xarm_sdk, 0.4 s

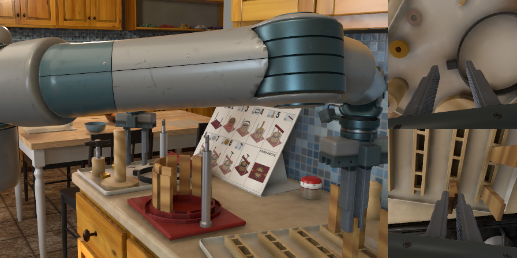R 653 -417 117, 0 0 -100, 97 -25 0, 13. L 596 433 54, 0 0 -100, 70 -71 0, 46. Base. Camera -26 -955 443, 51 84 -18, 85 -52 1
right.set_servo_cartesian([652.6, -417.3, 116.7, 179.9, 0.1, 75.7])
right.set_gripper_position(86)
left.set_servo_cartesian([596.3, 433.2, 54.0, 179.9, -0.2, 44.8])
left.set_gripper_position(307)
base.move(0.0, 0.0, 0.0)

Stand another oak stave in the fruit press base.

right.set_servo_cartesian([649.4, -412.3, 159.5, 180.0, 0.3, 72.3])
right.set_gripper_position(0)
left.set_servo_cartesian([597.2, 432.7, 53.6, 179.9, -0.1, 44.8])
